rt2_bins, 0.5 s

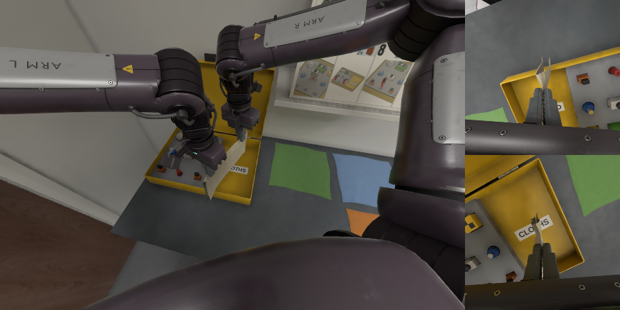R 492 -150 204, -4 -8 -100, -77 -64 8, 2. L 382 -19 204, -6 -5 -100, 76 64 -8, 2. Base. Head -15 52. Camera 128 -20 597, 59 -16 -79, -26 -97 0

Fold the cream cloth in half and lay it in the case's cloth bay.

0 161 120 126 116 131 167 255 143 100 126 122 136 167 255 128 128 128 128 128
